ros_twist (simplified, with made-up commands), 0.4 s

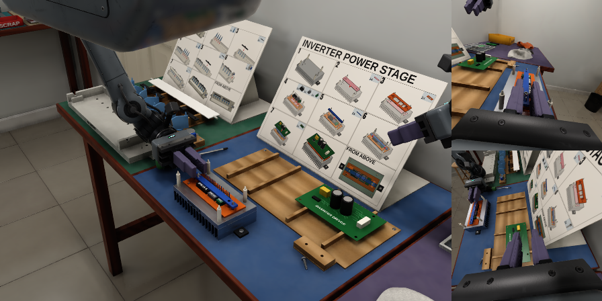R 462 -166 207, 12 76 -64, 99 -16 0, 22. L 252 179 77, -16 -98 -8, -99 16 1, 17. Base. Camera -281 -431 601, 62 60 -51, 70 -72 -1

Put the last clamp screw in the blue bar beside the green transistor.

right_twist: {linear: {x: 0.000, y: 0.000, z: 0.000}, angular: {x: 0.00, y: 0.00, z: 0.00}}
right_gripper: {position: 0.022}
left_twist: {linear: {x: 0.001, y: -0.004, z: 0.035}, angular: {x: 0.00, y: 0.00, z: 0.00}}
left_gripper: {position: 0.021}
cmd_vel: {linear: {x: 0.000, y: 0.000}, angular: {z: 0.000}}
